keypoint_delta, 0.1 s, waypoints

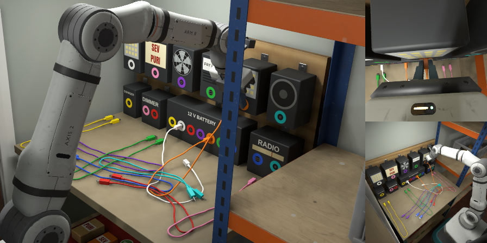R 175 458 1208, 33 88 34, 71 0 -70, 11. Camera 667, 2 40 92, 100 -4 0

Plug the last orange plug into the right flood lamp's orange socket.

R499502498492498512512498492
